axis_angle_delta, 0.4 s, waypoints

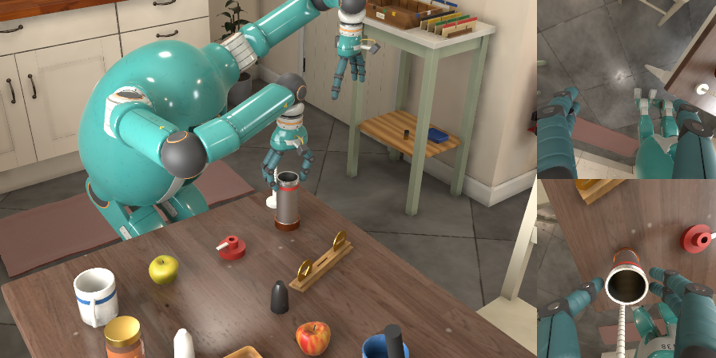R 466 -96 132, -1 -1 -100, -52 -85 1, 62, tips 0 -40 145, 12 39 146, -12 39 146. L 439 271 240, 0 0 -100, 0 -100 0, 126, tips 0 75 145, 12 -74 147, -12 -74 147. Base. Camera 1125 -1238 922, -45 73 -51, 85 53 0

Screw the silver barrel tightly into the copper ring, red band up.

right position: 0.0 0.0 0.0; rotation: 0.00 0.01 1.00 4.6; gripper: 4.7; thumb: 0.0 0.7 0.0; index: 0.0 -0.8 0.0; middle: 0.0 -0.8 0.0
left position: 0.0 0.0 0.0
base: 0.0 0.0 0.0
